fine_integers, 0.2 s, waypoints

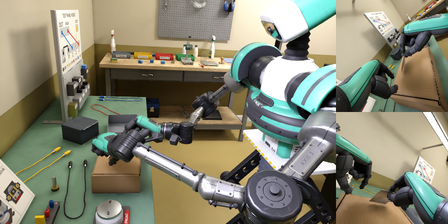R 531 -105 143, 79 -9 -61, 55 -33 77, 0, tips 16 41 124, 19 51 125, 7 45 63, -10 43 56, -22 42 51. L 576 -10 121, 18 -35 -92, -42 82 -40, 9, tips 15 -30 124, 15 -64 125, 6 -44 75, -10 -40 66, -21 -39 60. Base. Camera 512 679 570, -15 -91 -38, -99 14 6
53104,-10525,14305,19793,13461,9002,0,1619,4116,12364,1884,5087,12527,675,4470,6266,-997,4321,5574,-2178,4153,5073,57586,-1033,12084,-7047,29046,-5996,898,1497,-2982,12397,1533,-6410,12513,633,-4351,7458,-967,-4036,6623,-2128,-3928,5952,0,0,0

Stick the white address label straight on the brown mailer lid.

53053,-10394,11823,19784,13475,8990,14,1972,5198,11999,1893,3809,11962,675,4472,6257,-1029,4264,5596,-2131,4114,5138,58220,-4907,12128,-7046,29049,-5996,922,1494,-2970,12399,1457,-6415,12534,626,-4344,7484,-1020,-4037,6621,-2087,-3851,5916,0,2,0
